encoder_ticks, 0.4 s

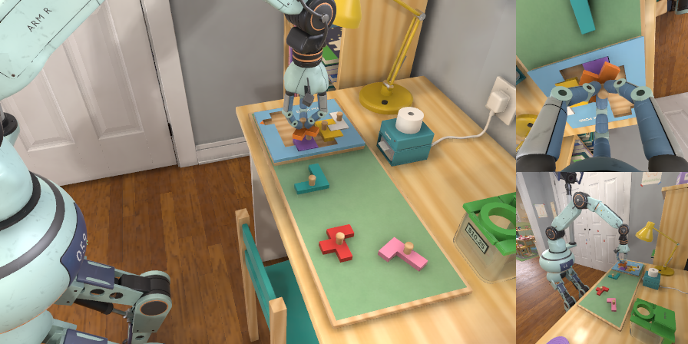R joints -19 40 81 -4 49 -117, 525 196 93, 0 1 -100, -75 66 1, 7, tips 0 -10 145, 11 6 146, -11 6 146. Torso joints 202. Base. Camera 324 -545 641, 9 73 -68, 99 -16 -4
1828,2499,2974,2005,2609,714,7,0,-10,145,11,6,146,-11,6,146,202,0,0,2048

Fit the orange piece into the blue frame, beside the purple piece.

1792,2480,3020,1997,2591,364,0,0,4,137,-9,-5,132,9,-5,132,202,0,0,2048
